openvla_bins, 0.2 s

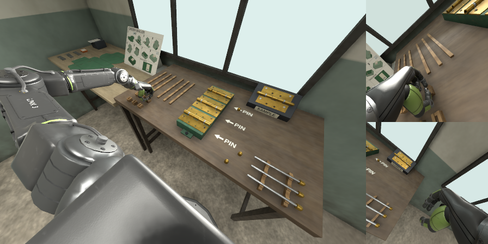R 477 104 174, 0 64 76, 60 -61 51, 22, tips 15 28 124, 23 65 125, 6 65 125, -10 40 66, -21 39 59. L -211 -137 742, 1 64 77, -61 61 -51, 5, tips 18 -32 107, 18 -60 108, 7 -43 70, -10 -40 62, -21 -39 56. Base. Head 37 50. Camera 1318, 0 -64 -77

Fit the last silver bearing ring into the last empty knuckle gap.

128 128 128 128 128 128 59 128 128 128 128 128 128 128 128 128 128 128 128 128 128 128 128 128 128 128 128 128 0 128 128 128 128 128 128 128 128 127 128 128 126 129 127 127 128 128 128 128 128
